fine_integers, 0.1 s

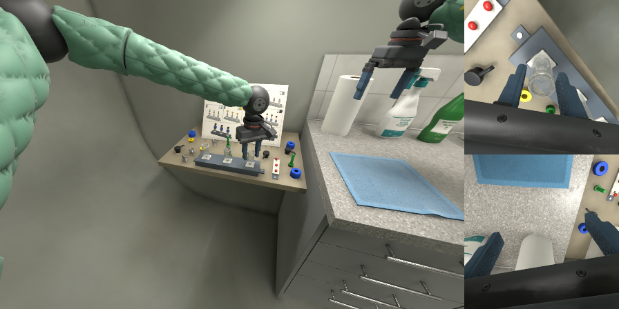R 599 -487 301, 0 0 -100, 0 100 0, 110. L 631 -121 75, 0 0 -100, -27 96 0, 40. Camera 148 -12 427, 81 -6 -58, -8 -100 0
59870,-48664,30130,1,-31409,-38,11000,63065,-12135,7493,4279,-31111,-9,4025

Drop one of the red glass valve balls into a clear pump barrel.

59834,-48662,30141,13,-31407,-50,11000,63079,-12162,9559,4278,-31118,-4,4025
